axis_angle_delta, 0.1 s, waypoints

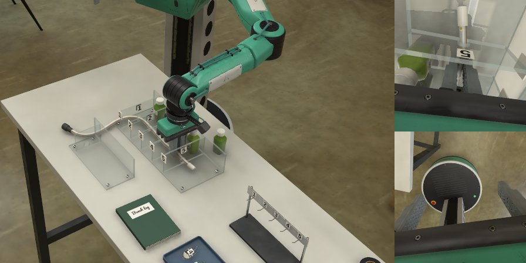R 396 -152 197, 0 0 -100, 0 -100 0, 110. L 739 415 30, 0 -1 -100, 91 -41 0, 9. Base. Camera 1880 1003 1183, -70 -32 -64, -47 88 7

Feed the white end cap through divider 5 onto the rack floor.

right position: -0.1 -0.1 0.0; rotation: 0.35 -0.94 -0.02 0.1
left position: 0.5 1.3 -0.7; rotation: 0.12 -0.99 -0.08 0.9; gripper: 0.0
base: 0.0 0.0 0.0
